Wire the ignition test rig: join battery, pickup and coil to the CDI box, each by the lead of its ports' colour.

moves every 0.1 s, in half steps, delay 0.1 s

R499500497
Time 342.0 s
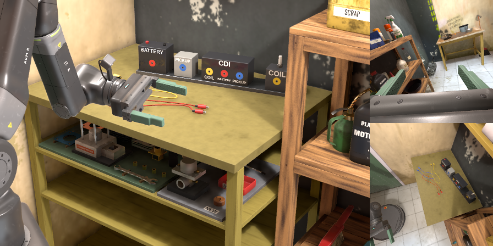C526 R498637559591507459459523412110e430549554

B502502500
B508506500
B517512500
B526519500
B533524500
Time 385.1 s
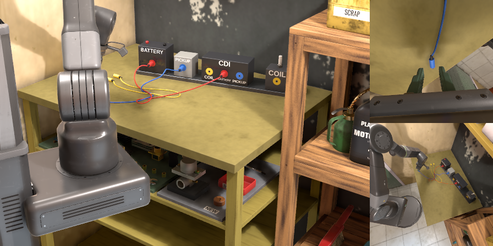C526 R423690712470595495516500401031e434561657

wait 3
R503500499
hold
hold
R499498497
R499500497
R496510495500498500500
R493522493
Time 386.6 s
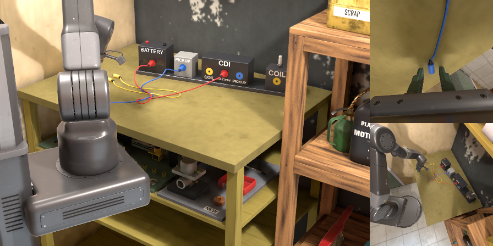C526 R420698711470595494518499402031e432566661

R497510498
hold
hold
R501498498502498501469
hold
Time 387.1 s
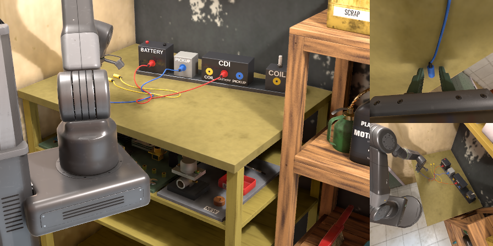C526 R420700711470595494518500402031e431567662

R501500498500500500500
hold
hold
hold
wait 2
R506474499500504500500
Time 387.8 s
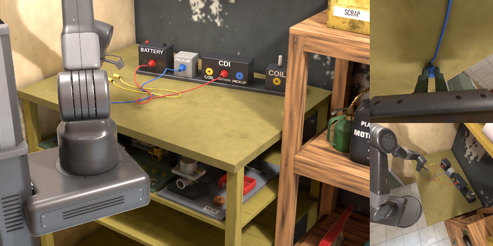C526 R420700711470595494518500402012e431567662

R514450499499508497500
R536444499497520493500
R554452500496530491500
R562458503499534490500
R563466504500536488500
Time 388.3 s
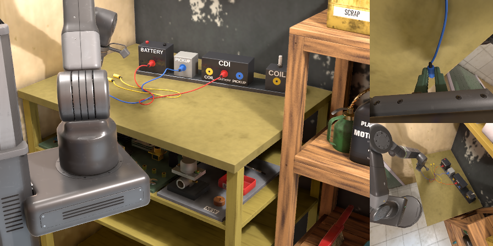C526 R429689712474596498500498400012e437558654

R566476503503536488500
R569484503506536487500
R571490504507536488500
R572496505509534489500
R573498503509534489500
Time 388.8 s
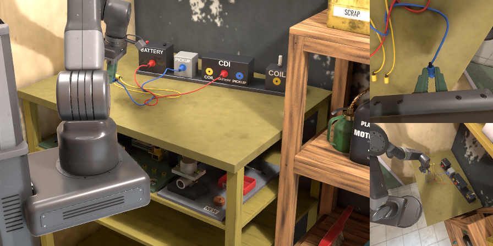C526 R448684713486599509466504406012e443554649

R572498505511534490500
R573498503511536490500
R573498503511536493500
R573498503510536495500
R576498502510536495500
